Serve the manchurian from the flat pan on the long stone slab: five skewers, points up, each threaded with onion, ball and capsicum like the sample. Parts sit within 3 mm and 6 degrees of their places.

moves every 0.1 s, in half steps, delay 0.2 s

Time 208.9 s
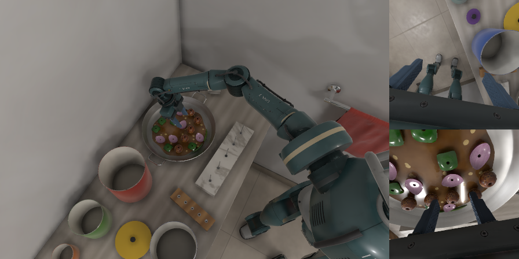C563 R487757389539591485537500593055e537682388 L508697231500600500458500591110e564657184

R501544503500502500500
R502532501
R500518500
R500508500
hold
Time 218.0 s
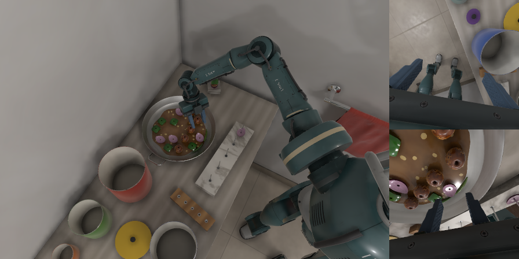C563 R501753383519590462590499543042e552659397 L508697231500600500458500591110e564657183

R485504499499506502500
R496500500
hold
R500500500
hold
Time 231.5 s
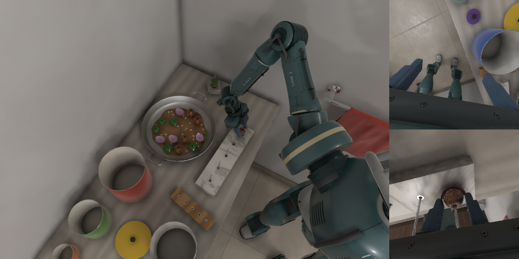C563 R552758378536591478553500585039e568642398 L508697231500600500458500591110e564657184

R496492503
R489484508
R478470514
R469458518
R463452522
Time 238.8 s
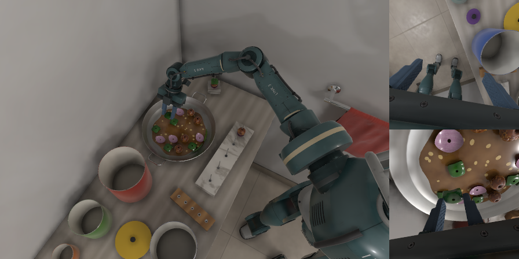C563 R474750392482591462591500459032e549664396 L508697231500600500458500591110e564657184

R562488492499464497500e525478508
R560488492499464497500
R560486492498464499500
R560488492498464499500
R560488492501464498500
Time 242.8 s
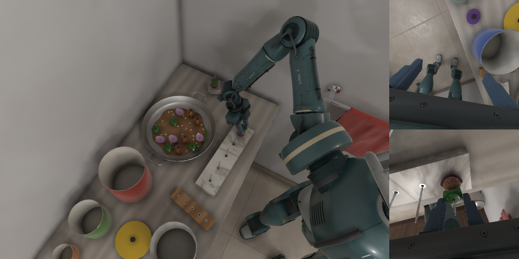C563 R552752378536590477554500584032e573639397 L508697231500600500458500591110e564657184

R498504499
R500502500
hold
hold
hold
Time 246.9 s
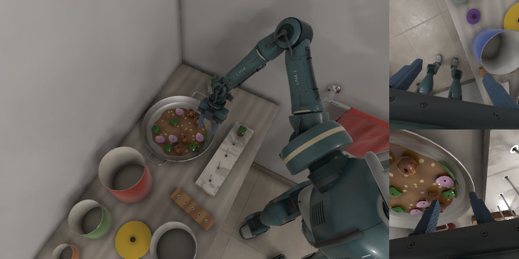C563 R510749374475591466580499440053e569638396 L508697231500600500458500591110e564657184

R479512497499536502500
R481512497499534502500
R485510499502526501500
R489506499502518501500
R494502499500510500500
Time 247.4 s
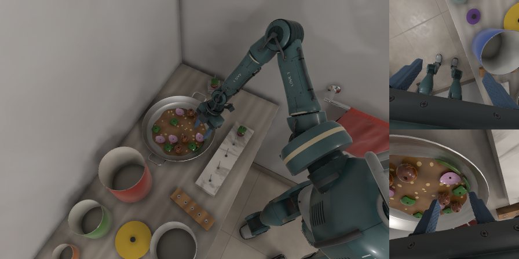C563 R505752373465591476557500418053e561637394 L508697231500600500458500591110e564657184

hold
R500500500
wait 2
R500508500
R500518500500502500500
R500532500
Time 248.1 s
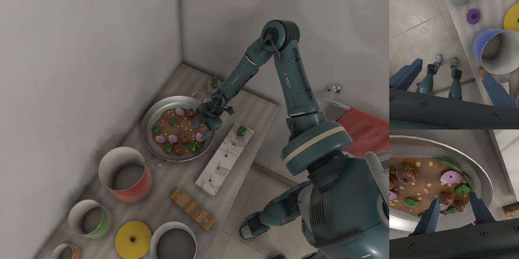C563 R504753373464591478553500415053e559637393 L508697231500600500458500591110e564657184

R500542500500502500500
R500544500500504500500
R500540500
R500530500
R500518500
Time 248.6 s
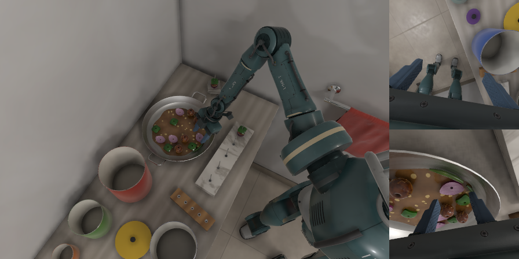C563 R504764373464591478550500414053e556645395 L508697231500600500458500591110e564657184

hold
R500502500
R500500500502500501497
hold
hold
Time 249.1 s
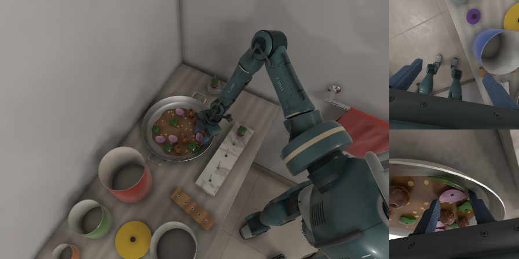C563 R504766373463591479550500414051e555648396 L508697231500600500458500591110e564657184

R500500500497500501497
hold
R500500500500500500497
hold
R500500500500500500497
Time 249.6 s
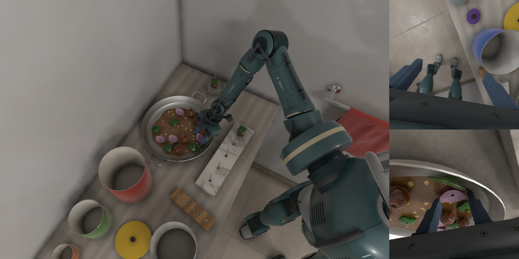C563 R504766373463590479550500414044e556648396 L508697231500600500458500591110e564657184

R500500500500500500500
R500500500500500500497
hold
R498500499500500500497
R500500500
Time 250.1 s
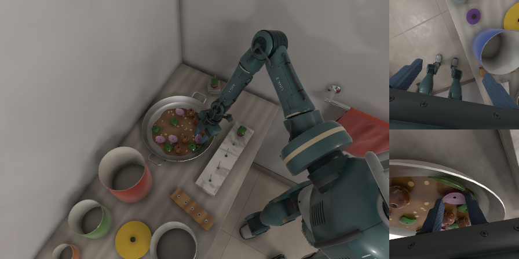C563 R504766373463590479550500414038e555648396 L508697231500600500458500591110e564657184

R500500500500500500497
hold
R500500500500500500497
hold
R500500500500500500497
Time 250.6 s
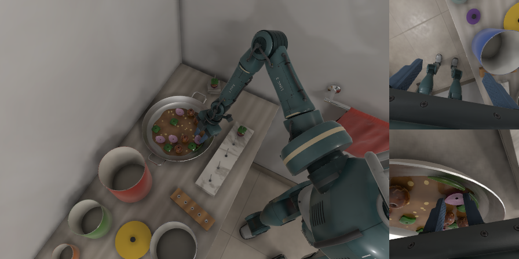C563 R504766373463591479550500414029e555648396 L508697231500600500458500591110e564657184

hold
R500500500500500500497
hold
R500500500500500500497
hold
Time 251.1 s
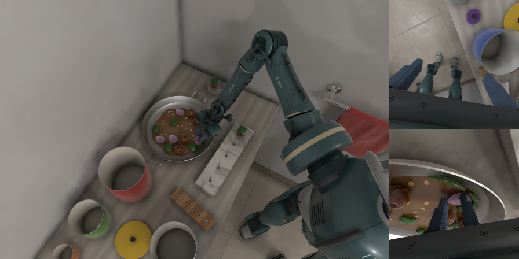C563 R504766373463590479550500414020e555648396 L508697231500600500458500591110e564657184

R500500500500500500497
hold
R501500498500500500497
hold
R500500500500500500497
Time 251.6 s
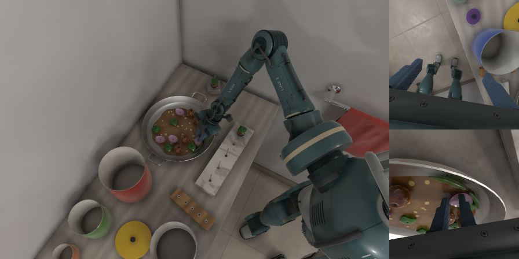C563 R504766373463591479550500414015e555648396 L508697231500600500458500591110e564657184

R500500500
R500500500500500500497
hold
R501500498500500500497
hold
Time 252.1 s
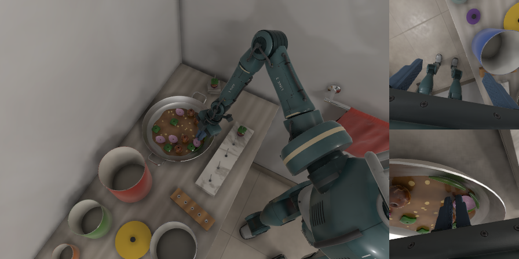C563 R504766373463591479550500414003e555648396 L508697231500600500458500591110e564657184

hold
R499500502
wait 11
R500494500
R500488500500498500500
R499482497500492500500
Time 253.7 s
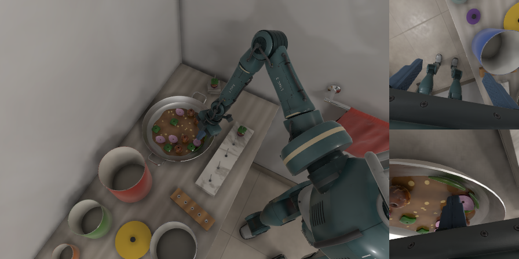C563 R504766373463591479550500414000e555647396 L508697231500600500458500591110e564657184

R497482496500486500500
R497486496500478500500
R497494496500470500500
R498500495498466499500
R498502495499464497500
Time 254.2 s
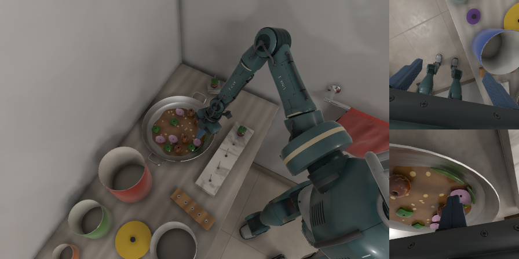C563 R504762372466590474561501421000e558646396 L508697231500600500458500591110e564657184

R498502495501464498500
R498502495500464500500
R498502495500464500500
R497502496500464500500
R498504495501464498500
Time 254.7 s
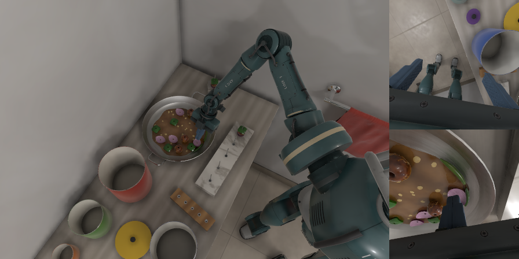C563 R503762371477590464584500446000e559651398 L508697231500600500458500591110e564657183

R498502495499464497500
R498502495498464499500
R497502496500466500500
R499502497500468500500
R501502498500470500500
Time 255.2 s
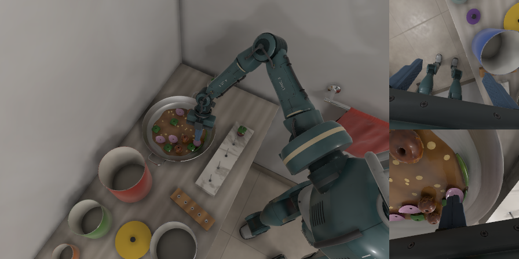C563 R503762370490590458597500476000e557655398 L508697231500600500458500591110e564657184

R498500499500478500500
R498500499501486498500
hold
hold
hold
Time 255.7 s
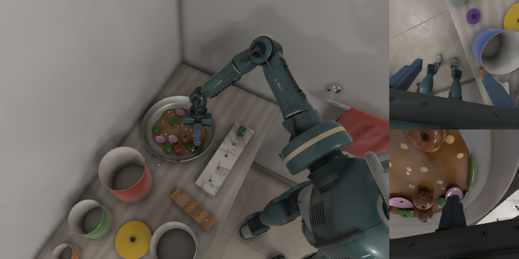C563 R503763369499591458600500497000e555658398 L508697231500600500458500591110e564657184

R500500500
R499502497
R500504496
R500504491
R500506491499500502500
R500506491
R500506491
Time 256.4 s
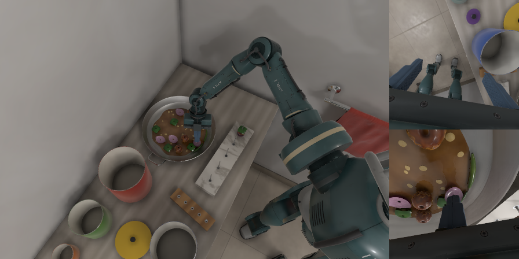C563 R502763368499591458600500497000e554658398 L508697231500600500458500591110e564657184

R500506491
R499504493
R501504494
hold
R500500500
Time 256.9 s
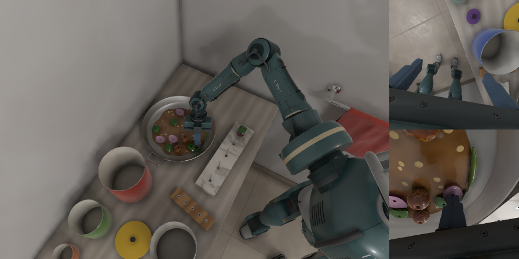C563 R502765366499590457600500497000e554659398 L508697231500600500458500591110e564657184

R500500500
hold
hold
hold
hold
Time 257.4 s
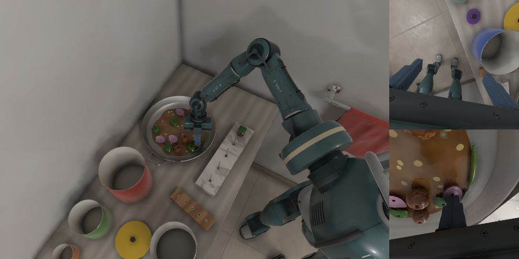C563 R502765366499590457600500497000e554659398 L508697231500600500458500591110e564657184

hold
R500500500
hold
R500502500
hold
R500500500
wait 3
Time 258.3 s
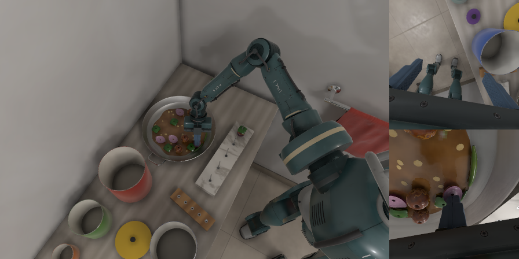C563 R502765366499590457600500497000e554659398 L508697231500600500458500591110e564657184

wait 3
R501502498
hold
hold
R500502500
R500500504
R501500507
R499500511
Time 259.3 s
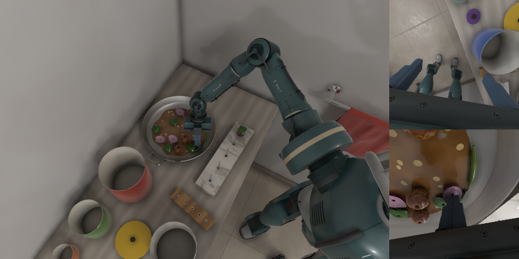C563 R502765366498590457600500497000e554659398 L508697231500600500458500591110e564657184

R499500511
R501500512
R500500513
R500500513
R499500511
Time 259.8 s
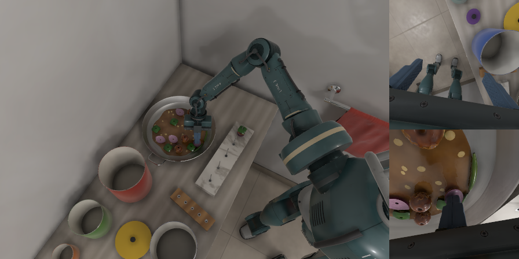C563 R503765369499590457600500497000e554659398 L508697231500600500458500591110e564657184

R499500506
R500500504
hold
hold
R500498500
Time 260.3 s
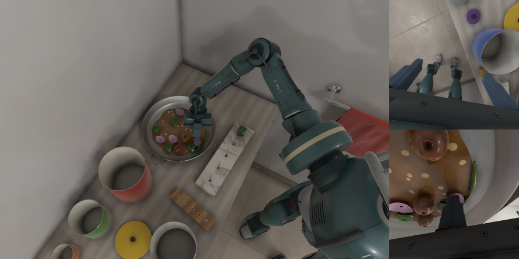C563 R503765371499590457600500497000e554659398 L508697231500600500458500591110e564657184

R500492496
R499484488
R497476474502500501500
R495476460
R493486450
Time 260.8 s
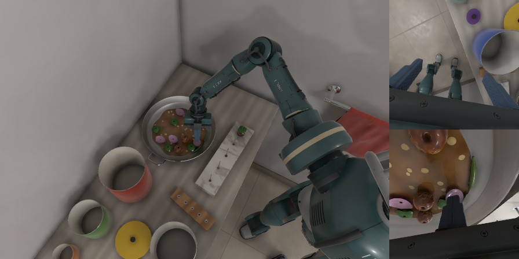C563 R502762368498591458600501497000e555657398 L508697231500600500458500591110e564657184

R493498450
R495512464
R498522481
R498522495
R498516499
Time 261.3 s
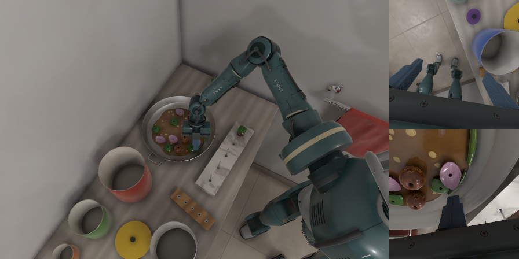C563 R501762358498591458600500497000e553658397 L508697231500600500458500591110e564657184

R500508504
R501502507
R500500513500498500500
R500500518
R501502521500496500500
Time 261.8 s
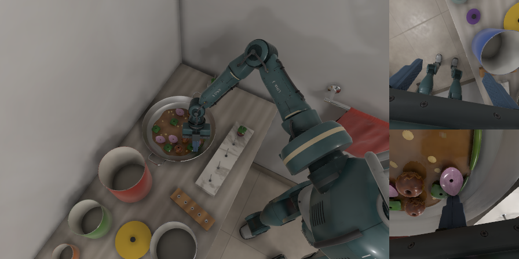C563 R501765360499591458600501498000e552660397 L508697231500600500458500591110e564657184

R501502521500494500500
R499504520500490500500
R500506518501488498500
R498506517501486498500
R497504519500484500500
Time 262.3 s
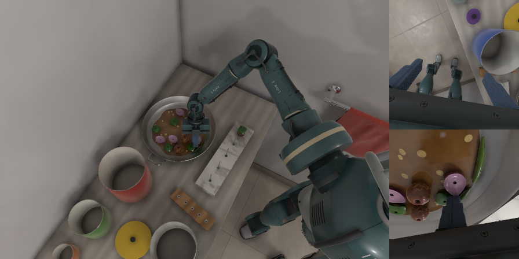C563 R501765365502591458600500505000e552661397 L508697231500600500458500591110e564657184

R497504521500482500500
R497502521500480500500
R494500517500480500500
R494500517501484498500
R495500515501488498500
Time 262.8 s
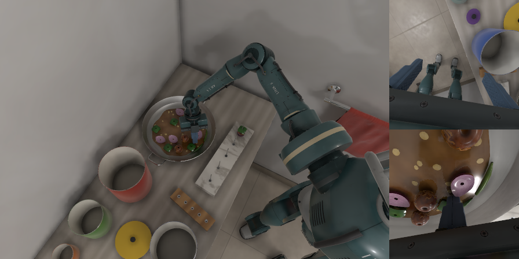C563 R500766370509591459598500521000e550664397 L508697231500600500458500591110e564657184

R496500509500492500500
R498494504
R500488500500504500540
R500478500500512500540
R501472503500518500540
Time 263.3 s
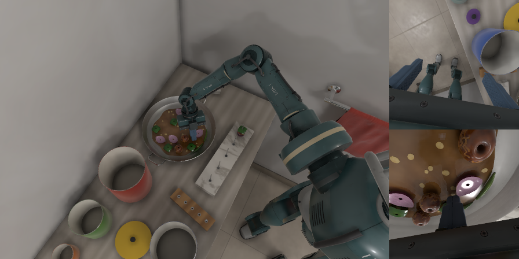C563 R499765372511591460596500526003e550664397 L508697231500600500458500591110e564657184

R499466511500524500540
R500466518500528500533
R500470522499530502500
R500474522499528502500
R498482517500520500500
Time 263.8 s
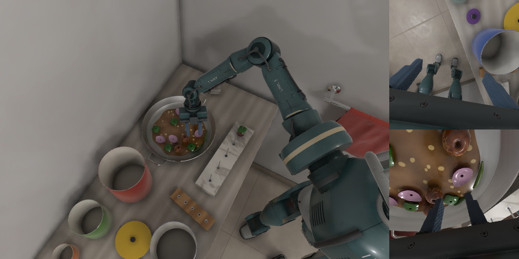C563 R499756376500591458600500502053e555656398 L508697231500600500458500591110e564657184

R499488511500512500500
R500494504500506500500
R499498502
hold
hold
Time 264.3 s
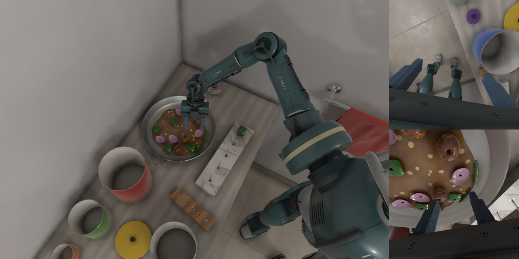C563 R499754378497591458600500493054e557653398 L508697231500600500458500591110e564657184

R502500501500496500500
R503500499500490500500
R504500500500480500500
R507500499500470500500
R507500499500464500500
R509500500501462498500
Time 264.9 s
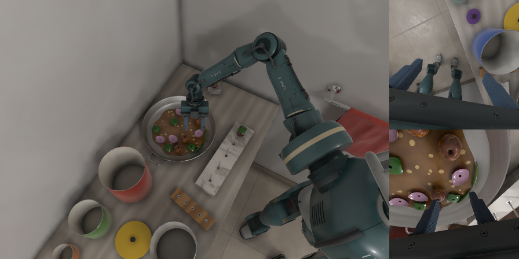C563 R500754378501591458600500504054e556655398 L508697231500600500458500591110e564657184

R509500500501462498500
R509500500499462497500
R510502503498460499500
R510500503500460500500
R508500502500462500500
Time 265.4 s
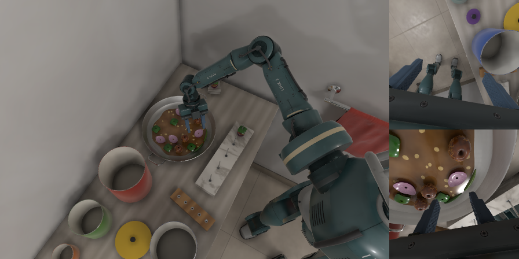C563 R502754378516591461592500539054e553658397 L508697231500600500458500591110e564657184

R508500502501462498500
R508500502501464498500
R508500502500468500500
R504500500498478499500
R503500499500486500500
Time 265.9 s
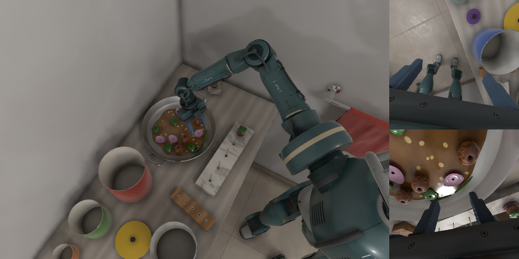C563 R504754379529591469573500568054e551661397 L508697231500600500458500591110e564657184

R502500501500492500500
hold
hold
hold
R500508500
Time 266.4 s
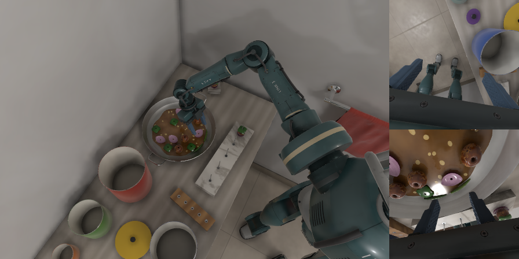C563 R505754379532591472566500575054e551661397 L508697231500600500458500591110e564657184

R500518500
R500532500
R500542500
R500546500
R499542502
R502530501503498499500
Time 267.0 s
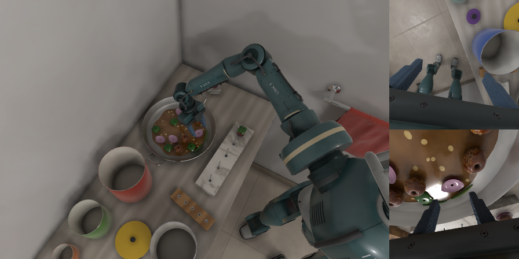C563 R505761379532591472566500575054e548666396 L508697231500600500458500591110e564657184

R500518500
R500508500500500500500
hold
hold
R500498500500500500497
